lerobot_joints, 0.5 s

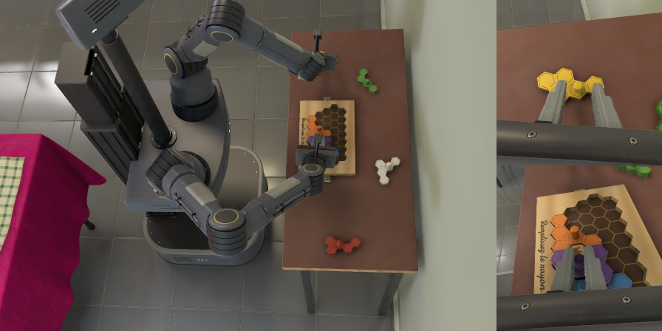R joints 38 51 49 104 1 34 91, 478 -39 812, 7 83 -55, 100 -9 0, 11. L joints -45 48 -44 104 134 -48 120, 492 272 812, 18 67 -72, 97 -25 0, 30. Torso joints 379. Base. Camera 519 -868 2386, -14 42 -89, 99 7 -13
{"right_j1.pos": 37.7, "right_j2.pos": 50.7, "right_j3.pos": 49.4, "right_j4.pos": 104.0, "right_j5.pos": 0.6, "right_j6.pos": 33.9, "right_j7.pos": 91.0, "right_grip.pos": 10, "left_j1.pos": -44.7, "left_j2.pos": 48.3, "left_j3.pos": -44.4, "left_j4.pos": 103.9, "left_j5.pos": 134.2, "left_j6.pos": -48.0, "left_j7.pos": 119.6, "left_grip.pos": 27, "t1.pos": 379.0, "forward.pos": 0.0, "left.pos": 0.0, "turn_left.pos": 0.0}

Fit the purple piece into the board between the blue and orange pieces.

{"right_j1.pos": 37.3, "right_j2.pos": 52.1, "right_j3.pos": 48.2, "right_j4.pos": 103.8, "right_j5.pos": 0.0, "right_j6.pos": 33.7, "right_j7.pos": 90.3, "right_grip.pos": 0, "left_j1.pos": -41.5, "left_j2.pos": 50.9, "left_j3.pos": -44.9, "left_j4.pos": 104.2, "left_j5.pos": 132.5, "left_j6.pos": -43.5, "left_j7.pos": 121.2, "left_grip.pos": 27, "t1.pos": 379.0, "forward.pos": 0.0, "left.pos": 0.0, "turn_left.pos": 0.0}
